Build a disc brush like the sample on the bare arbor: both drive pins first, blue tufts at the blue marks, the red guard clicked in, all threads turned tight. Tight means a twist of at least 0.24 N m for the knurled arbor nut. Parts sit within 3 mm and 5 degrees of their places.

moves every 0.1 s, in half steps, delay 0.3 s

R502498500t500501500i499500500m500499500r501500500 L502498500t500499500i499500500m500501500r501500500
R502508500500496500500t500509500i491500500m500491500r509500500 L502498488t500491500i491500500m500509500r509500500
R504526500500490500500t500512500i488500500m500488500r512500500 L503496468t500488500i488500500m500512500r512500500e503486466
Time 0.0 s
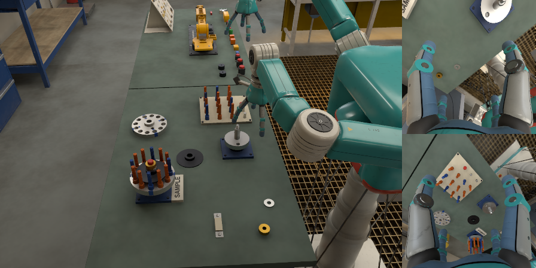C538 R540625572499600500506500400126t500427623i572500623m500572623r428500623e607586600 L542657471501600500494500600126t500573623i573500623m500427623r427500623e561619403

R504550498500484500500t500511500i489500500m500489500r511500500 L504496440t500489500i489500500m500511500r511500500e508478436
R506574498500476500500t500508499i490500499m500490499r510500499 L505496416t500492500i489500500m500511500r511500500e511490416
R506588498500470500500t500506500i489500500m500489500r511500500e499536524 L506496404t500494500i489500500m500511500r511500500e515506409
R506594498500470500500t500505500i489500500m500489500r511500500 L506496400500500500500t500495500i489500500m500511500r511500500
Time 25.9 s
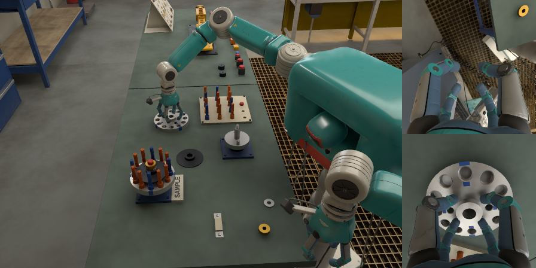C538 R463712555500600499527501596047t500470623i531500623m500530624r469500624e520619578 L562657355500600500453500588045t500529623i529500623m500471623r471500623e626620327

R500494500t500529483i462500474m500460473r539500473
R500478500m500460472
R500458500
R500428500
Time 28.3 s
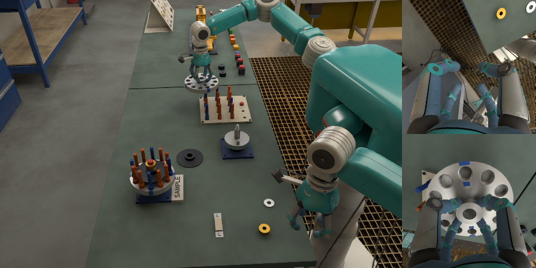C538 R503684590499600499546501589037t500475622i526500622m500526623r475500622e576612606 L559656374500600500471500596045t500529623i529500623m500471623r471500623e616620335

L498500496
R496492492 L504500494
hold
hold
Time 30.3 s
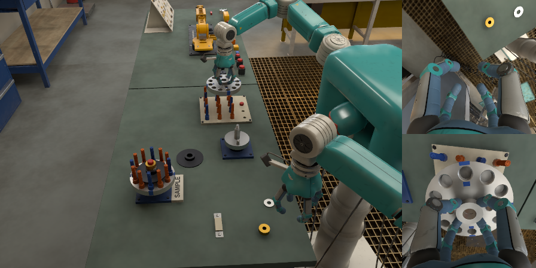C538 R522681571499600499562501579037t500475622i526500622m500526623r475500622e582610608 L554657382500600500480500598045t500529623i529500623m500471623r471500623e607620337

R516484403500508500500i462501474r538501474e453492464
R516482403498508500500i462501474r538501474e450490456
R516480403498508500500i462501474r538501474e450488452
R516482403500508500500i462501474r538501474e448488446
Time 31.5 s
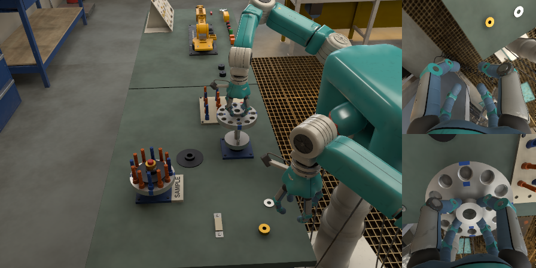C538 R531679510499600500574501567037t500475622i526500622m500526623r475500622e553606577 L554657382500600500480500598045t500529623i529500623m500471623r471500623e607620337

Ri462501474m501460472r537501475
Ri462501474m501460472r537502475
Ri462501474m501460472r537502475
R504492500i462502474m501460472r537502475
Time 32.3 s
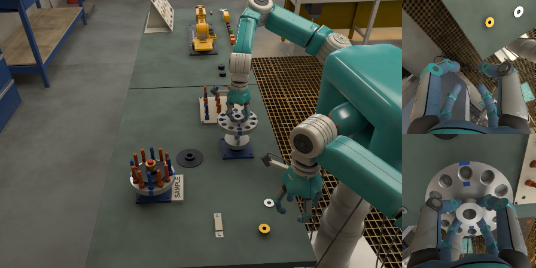C538 R531681509500600499575501567037t500475622i526500622m500526623r475500622e552606576 L554657382500600500480500598045t500529623i529500623m500471623r471500623e607620337

R504504500i462502474m501460472r537502475
R502502500i462502474m501460472r537502475
R502502500i462502474m501460472r537502475
R502502500i462502474m501460472r537502475
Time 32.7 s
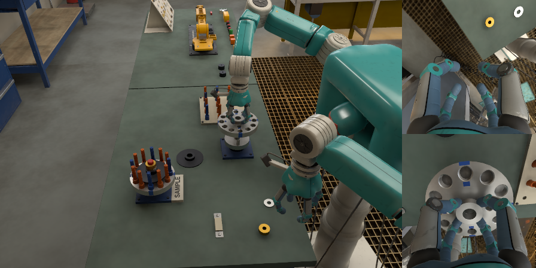C538 R531684509501600500574499567037t500475622i526500622m500526623r475500622e551608575 L554657382500600500480500598045t500529623i529500623m500471623r471500623e607620337

R504502500i462502474m501460472r537502475
R502502500i462502474m501460472r537502475
R502502500i462502474m501460472r537502475
R502500500i462502474m501460472r537502475
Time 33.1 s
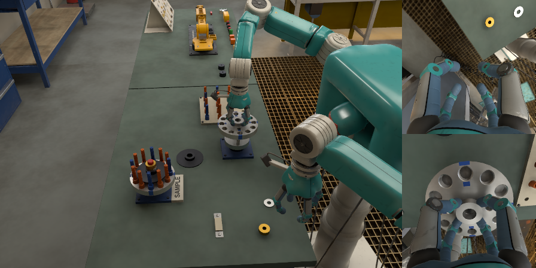C538 R531686509501600500574500567037t500475622i526500622m500526623r475500622e551609575 L554657382500600500480500598045t500529623i529500623m500471623r471500623e607620337

R504502500i462502474m501460472r537502475
R504502500i462502474m501460472r537502475
R502502500i462502474m501460472r537502475
R502502500i462502474m501460472r537502475
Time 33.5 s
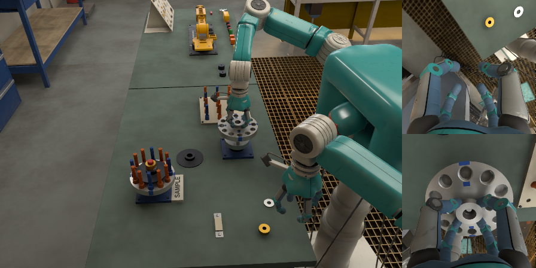C538 R531688509501600500574500567037t500475622i526500622m500526623r475500622e550610575 L554657382500600500480500598045t500529623i529500623m500471623r471500623e607620337

R502504500i462502474m501460472r537502475
R502502500i462502474m501460472r537502475
R502502500i462502474m501460471r537502475
R502502500i462502474m501460471r537502475
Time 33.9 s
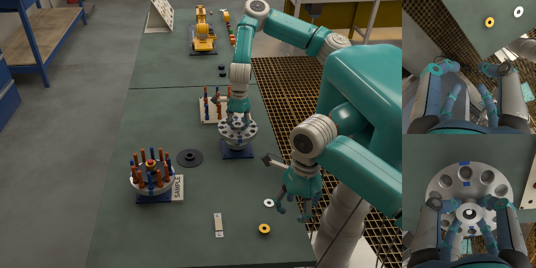C538 R531691509501600500574500567037t500475622i526500622m500526623r475500622e550611575 L554657382500600500480500598045t500529623i529500623m500471623r471500623e607620337

R504502500i462502474m501460471r537502475
R504502500i462502474m501460472r537502475
R502502500i462502473m501460471r537502475
R502502500i462502473m501460471r537502475
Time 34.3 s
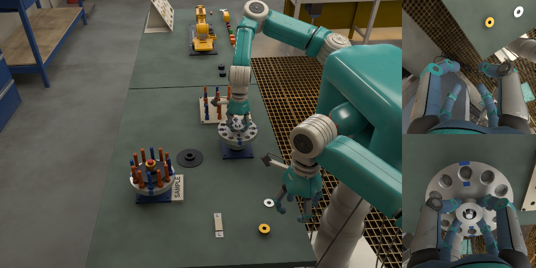C538 R531693509501600500574500567037t500475622i526500622m500526623r475500622e549613574 L554657382500600500480500598045t500529623i529500623m500471623r471500623e607620337

R502502500i462502473m501460471r537502475
R502502500i462502474m501460471r537502475
R502502500i462502474m501460471r537502475
R504502500i462502474m501460471r537502475
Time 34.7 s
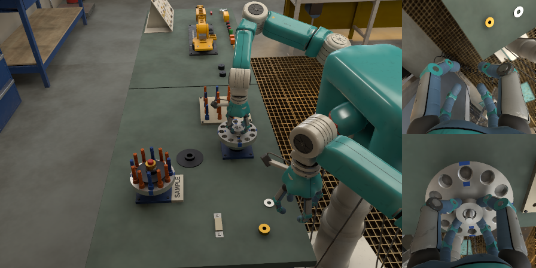C538 R531695509501600500574500567037t500475622i526500622m500526623r475500622e549614574 L554657382500600500480500598045t500529623i529500623m500471623r471500623e607620337

R504502500i462502474m501460471r537502475
R502506500t500518491i473502485m501471484r527502486
R502504500t500505499i493501498m500492498r507501498
Rt500499500i501500500m500501500r499500500
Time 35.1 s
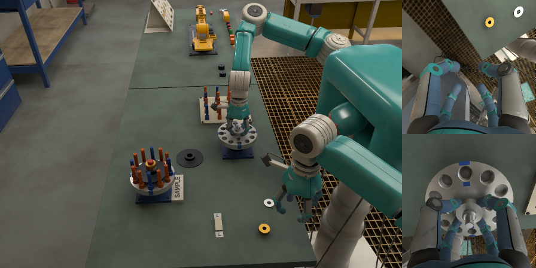C538 R531697509501600500574500567037t500475622i526500622m500526623r475500622e548615574 L554657382500600500480500598045t500529623i529500623m500471623r471500623e607620337

R502500500t500498500i502500500m500502500r498500500
Rt500497500i503500500m500503500r497500500
Rt500496500i504500500m500504500r495500500
Rt500495500i504500500m500505500r494500500
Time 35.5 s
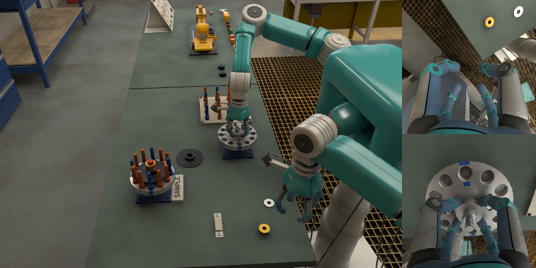C538 R531699509501600500574500567042t500473622i529500622m500529623r473500623e548616573 L554657382500600500480500598045t500529623i529500623m500471623r471500623e607620337

Rm500506500r493500500
R502494502i502500501
R502476502t500499501i502500501m500504501r495500501
R502452500t500499501m500501501r499500501
R502428500m500499500r501500500e516460509
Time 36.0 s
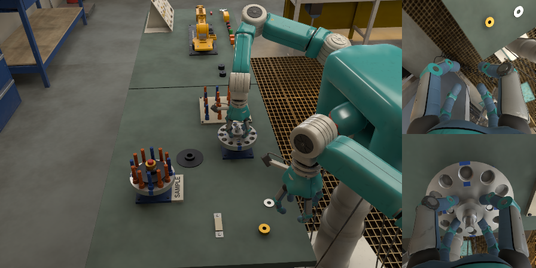C538 R531699509501600500574500567051t500468622i532500622m500533623r467500622e548616574 L554657382500600500480500598045t500529623i529500623m500471623r471500623e607620337

R496416508t500505500i494500500m500494500r506500500e522454513
R483424531t500512500i488500500m500487500r512500500
R470448557t500512500i488500500m500488500r512500500
R459484573t500511500i488500500m500487500r512500500
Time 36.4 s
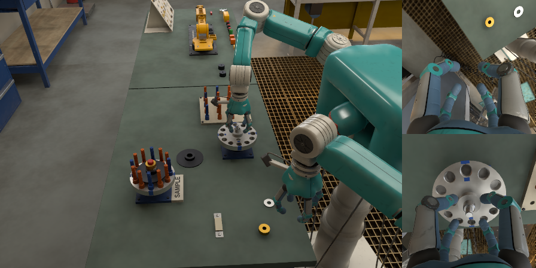C538 R531687509500600500574500567054t500467623i533500623m500534623r465500623e551608576 L554657382500600500480500598045t500529623i529500623m500471623r471500623e607620337

R455514578t500506500i494500500m500494500r506500500
R453526582i495500500m500495500r506500500
R455528582500500502500t500504499i494500498m500494498r505500498
R455528580t500501500i498500500m500498500r503500500
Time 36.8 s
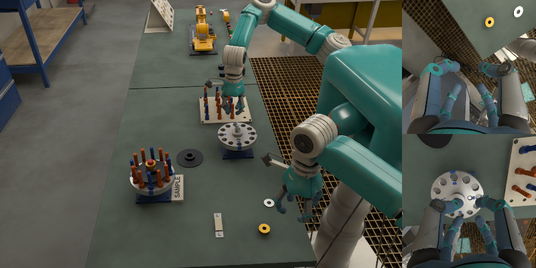C538 R524680522500600500574500567027t500481623i521500624m500521624r478500623e557608585 L554657382500600500480500598045t500529623i529500623m500471623r471500623e607620337

R455528580m500499500e513512521
R455530580t500499500
R457534576t500499500i501500500
R464548565
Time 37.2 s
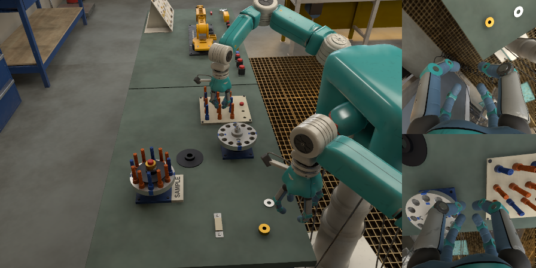C538 R514685538500600499574500567019t500484623i516500623m500517623r483500623e560612591 L554657382500600500480500598045t500529623i529500623m500471623r471500623e607620337

R474554545
R489550522
R500538506
R502518500
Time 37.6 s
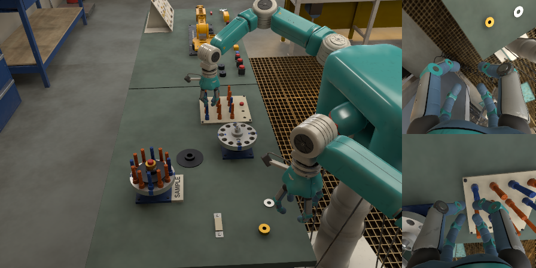C538 R504696555500600499574501567021t500483623i517500623m500517623r483500623e561618593 L554657382500600500480500598045t500529623i529500623m500471623r471500623e607620337

hold
hold
hold
hold
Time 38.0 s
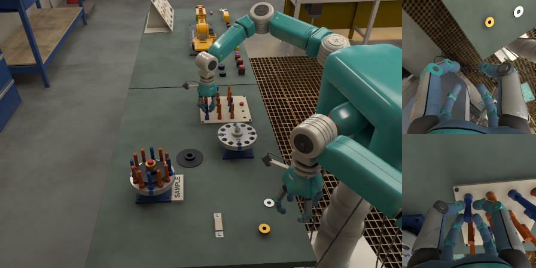C538 R503703557500600499574501567021t500483623i517500623m500517623r483500623e560620593 L554657382500600500480500598045t500529623i529500623m500471623r471500623e607620337

hold
hold
R502496500
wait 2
R500498500t500502500i498500500m500498500r502500500
R498498498t500505500i495500500m500495500r506500500
Rt500505500i495500500m500495500
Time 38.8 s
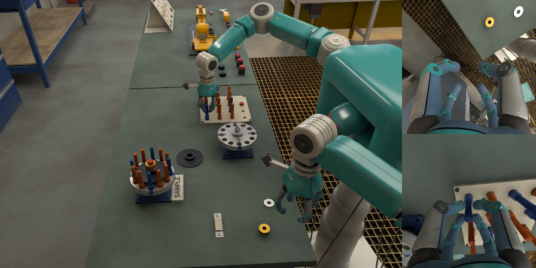C538 R503703557499600499574501567021t500483623i517500623m500517623r483500623e560620593 L554657382500600500480500598045t500529623i529500623m500471623r471500623e607620337

Rt500505500i494500500m500494500r506500500
R502498500t500505500i494500500m500494500r506500500
R502496500t500505500i494500500m500494500r506500500
R504480496t500503498i495500497m500495497r506500497
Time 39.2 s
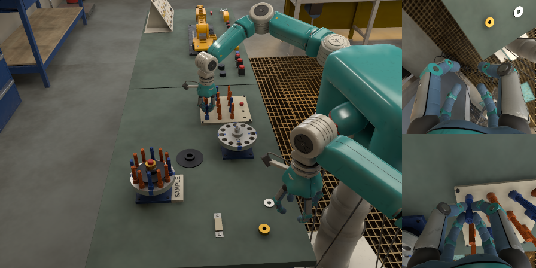C538 R502703556499600500574501567011t500488623i513500623m500513624r488500624e559620592 L554657382500600500480500598045t500529623i529500623m500471623r471500623e607620337

R507462486t500509494i486500491m500485491r515500491
R520452461t500515490i478500485m500477484r523500484
R532448435t500516489i476500483m500476483r524500482
R539448419e495470484
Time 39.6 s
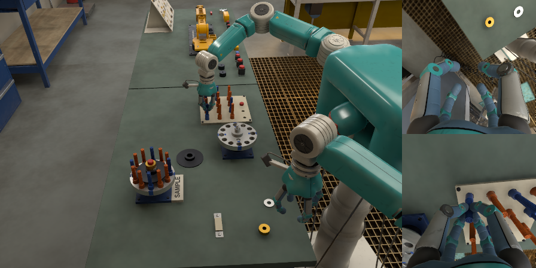C538 R503699555499600499574501567007t500490623i511500623m500510624r490500624e560619593 L554657382500600500480500598045t500529623i529500623m500471623r471500623e607620337

R539454415t500515490i477500484r523500483e489470476
R541456415500500500500t500515491r523500484
R541456415
R541454415
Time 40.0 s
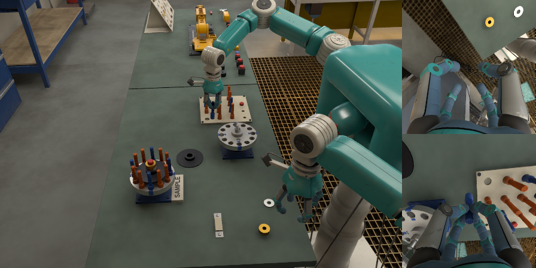C538 R510690541499600500574501567005t500491622i510500623m500510623r491500623e560614591 L554657382500600500480500598045t500529623i529500623m500471623r471500623e607620337

R541456415
R539456413
R541456415e480472447
R541460414e480470441
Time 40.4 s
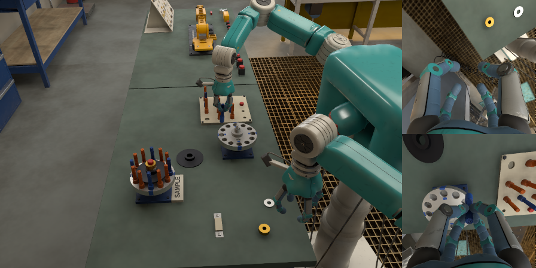C538 R519681522499600500574501567005t500491622i510500623m500510623r491500623e556609584 L554657382500600500480500598045t500529623i529500623m500471623r471500623e607620337

R541472415
R535510431
R526548451
R513556474
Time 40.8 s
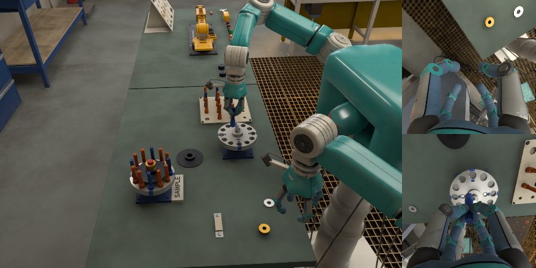C538 R528672503499600500574501567005t500491622i510500623m500510623r491500623e551603572 L554657382500600500480500598045t500529623i529500623m500471623r471500623e607620337

R504546492
R502524500
R502506502
hold
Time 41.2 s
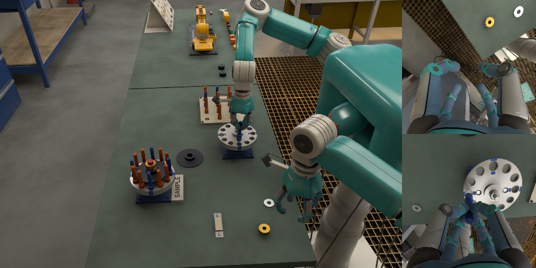C538 R532683494500600500574500567005t500491622i510500623m500510623r491500623e546607562 L554657382500600500480500598045t500529623i529500623m500471623r471500623e607620337

hold
hold
R500500500500500496500
R500506500502500492500
R500508500
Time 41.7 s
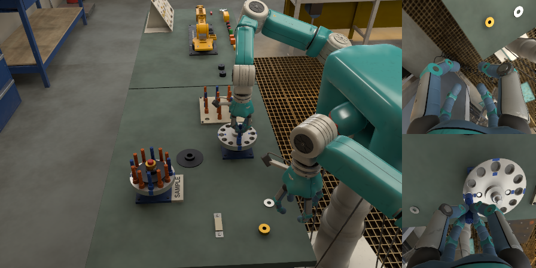C538 R532684494500600500574501567005t500491622i510500623m500510623r491500623e546608562 L554657382500600500480500598045t500529623i529500623m500471623r471500623e607620337

R500508500
R502506502
R502506502t500512494i482500489m500482489r518500489
R502506500t500504498i494500497m500493497r507500497
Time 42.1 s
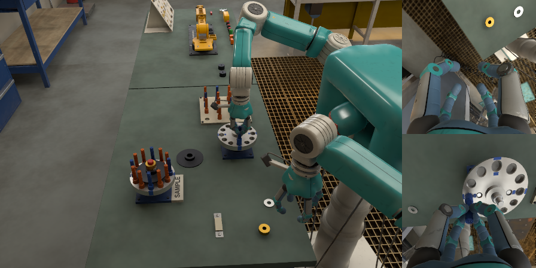C538 R532686494503600501574497567005t500491622i510500623m500510623r491500623e545609561 L554657382500600500480500598045t500529623i529500623m500471623r471500623e607620337

R502506500t500499500i501500500m500501500r499500500
Rt500498500i502500500m500502500r498500500
Rt500497499i503500499m500503499r497500499
R502498500t500497499i503500499m500503499r497500499
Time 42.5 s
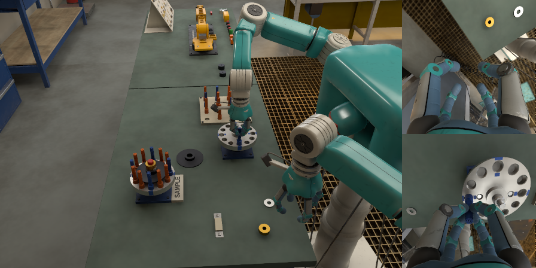C538 R532688494503600501574497567007t500490623i511500623m500510624r490500624e545610561 L554657382500600500480500598045t500529623i529500623m500471623r471500623e607620337

hold
Rm500503500r497500500
Rt500499501i501500501
R500486500t500499501i501500501
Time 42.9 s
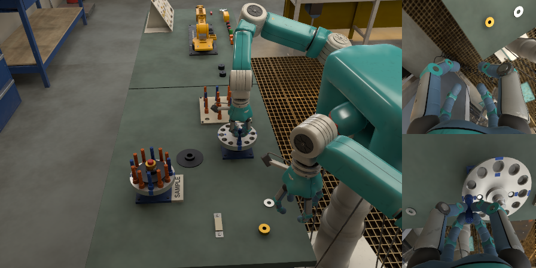C538 R532688494503600501574497567013t500487622i514500622m500513623r487500623e545611561 L554657382500600500480500598045t500529623i529500623m500471623r471500623e607620337

R500466500
R502442506t500499500
R501418514
R503428538500498500500t500498500i502500500m500501500r498500500e529462539
R501466572500496502500
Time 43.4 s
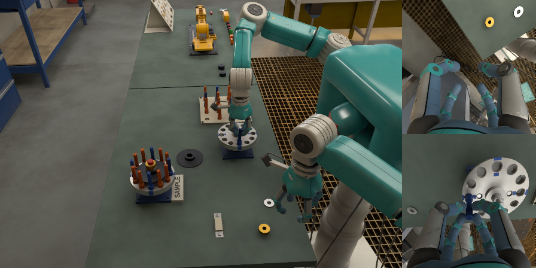C538 R532684494503600501574497567017t500485623i515500623m500516623r485500623e546608562 L554657382500600500480500598045t500529623i529500623m500471623r471500623e607620337

R500504596500494502500
R500526600498494500500
R500534598500496500500
R500536596500496502500
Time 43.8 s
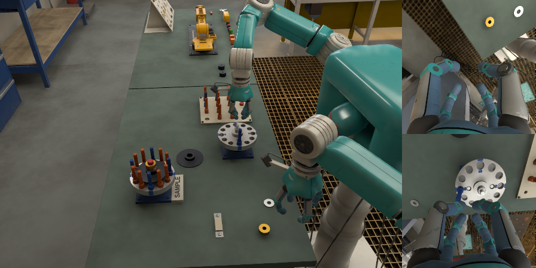C538 R532673503502600501573498568019t500483623i516500623m500516623r484500623e551603571 L554657382500600501480499598045t500529623i529500623m500471623r471500623e607620337

R500536596500494502500e550514566
R500536598500494502500
R498534596500496502500
R500536596500496502500
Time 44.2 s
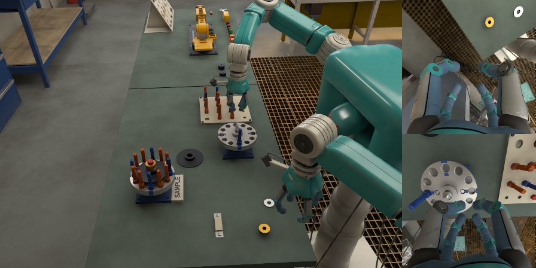C538 R531680525501600500570499571020t500483623i517500623m500517623r483500623e560607589 L554657382500600501480499598045t500529623i529500623m500471623r471500623e607620337

R501544588500496502500
R501556576500496502500
R500558552
R499552522
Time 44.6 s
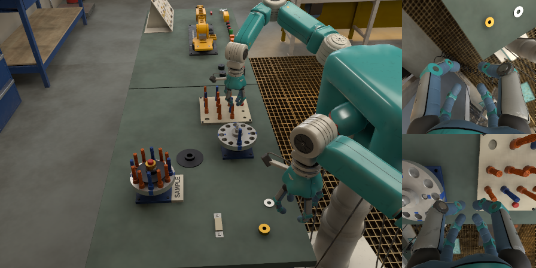C538 R531690549500600499567501574020t500483623i517500623m500517623r483500623e575612603 L554657382500600500480500598045t500529623i529500623m500471623r471500623e607620337

R500536504
hold
R502500500
hold
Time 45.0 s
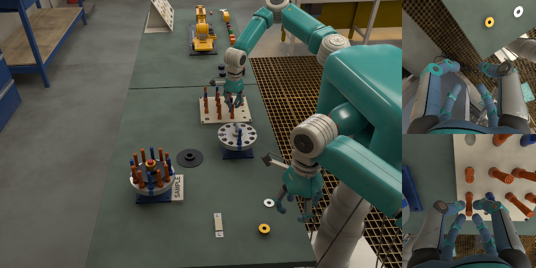C538 R530702558499600499566501575020t500483623i517500623m500517623r483500623e575616605 L554657382500600500480500598045t500529623i529500623m500471623r471500623e607620337

hold
Rt500505500i495500500m500496500r504500500
R502500500
Rt500505500i494500500m500496500r504500500
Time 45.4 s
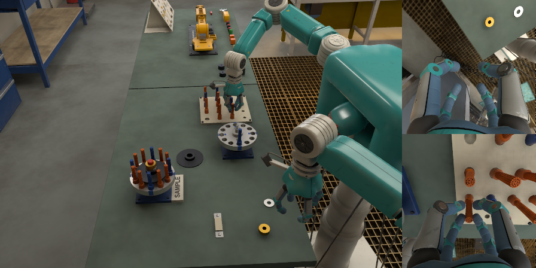C538 R530703558499600499566501575020t500483623i517500623m500517623r483500623e575616605 L554657382500600500480500598045t500529623i529500623m500471623r471500623e607620337

Rt500505500i494500500m500495500r505500500
Rt500505500i494500500m500495500r505500500
R500494500t500505500i494500499m500495500r505500500
R502476498t500503498i494500497m500495498r504500498
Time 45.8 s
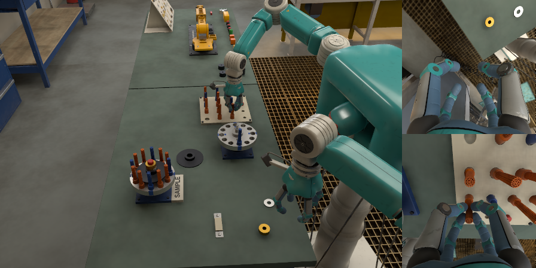C538 R530703558499600499566501575010t500489623i512500624m500513623r487500623e575616605 L554657382500600500480500598045t500529623i529500623m500471623r471500623e607620337

R502454494500498500500t500509494i485500491m500486492r513500492e508478498
R505436472t500515489i477500484m500478484r521500485e500474492
R508426444500498500500t500517489i476500482m500476483r523500484
R513436422500496498500t500516490i476500483
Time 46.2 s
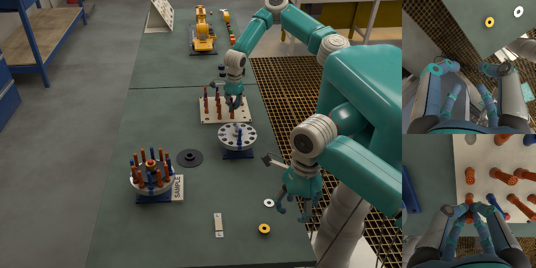C538 R530699557499600499566501575007t500490623i510500624m500511624r489500623e576614605 L554657382500600500480500598045t500529623i529500623m500471623r471500623e607620337

R515452409
R514462400500496500500
R516464399500494500500
R516464401e446478436
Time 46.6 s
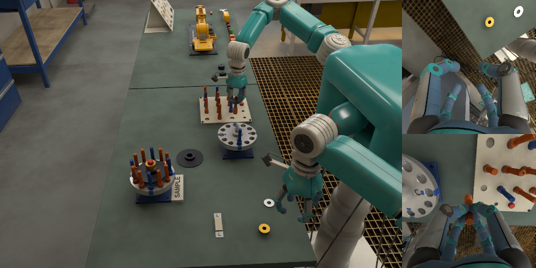C538 R533685541500600499564501577005t500491623i509500623m500510623r490500622e571609600 L554657382500600500480500598045t500529623i529500623m500471623r471500623e607620337

R516464401500496500500
R516466399500494502500
R516472401
R515498409498496500500
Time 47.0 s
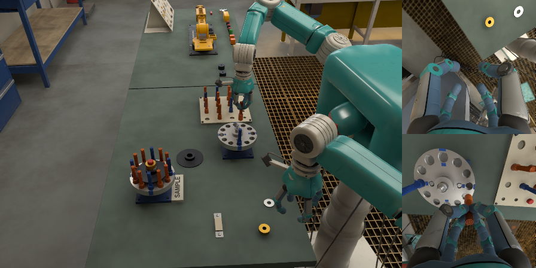C538 R536678519500600500561500579005t500491623i509500623m500510623r490500622e559605586 L554657382500600500480500598045t500529623i529500623m500471623r471500623e607620337

R513526420e461508422
R508540452500498500500
R505540484
R504526500
